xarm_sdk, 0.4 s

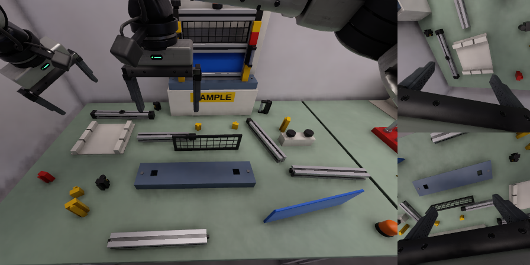R 398 66 287, 0 0 -100, 0 100 0, 110. L 487 330 263, 41 0 -91, -79 50 -35, 110. Base. Head 0 45. Camera 121 0 478, 71 0 -71, 0 -100 0
right.set_servo_cartesian([397.7, 65.9, 286.8, 180.0, 0.0, -180.0])
right.set_gripper_position(850)
left.set_servo_cartesian([487.4, 329.9, 263.0, -158.9, 11.7, -117.8])
left.set_gripper_position(850)
base.move(0.0, 0.0, 0.0)
head.move(-0.1, 44.9)

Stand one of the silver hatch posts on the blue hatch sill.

right.set_servo_cartesian([412.1, 0.8, 279.4, 179.4, 3.9, -189.7])
left.set_servo_cartesian([505.7, 287.0, 213.2, -158.7, -2.4, -112.6])
left.set_gripper_position(402)
head.move(0.1, 44.8)
